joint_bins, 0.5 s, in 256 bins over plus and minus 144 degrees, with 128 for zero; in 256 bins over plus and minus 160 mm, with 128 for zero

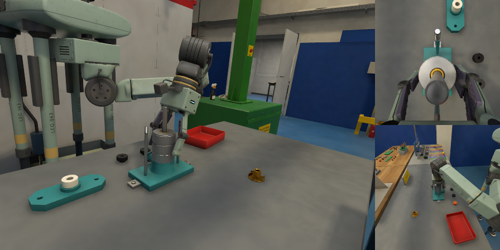R joints -48 94 70 114 66 90 34, 627 -143 81, -9 -33 -94, -97 25 0, 72. Torso joints 605. Base. Camera 899 -559 273, -44 86 -27, 88 47 7

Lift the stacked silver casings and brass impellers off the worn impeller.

128 127 129 128 129 128 128 67 128 128 128 128
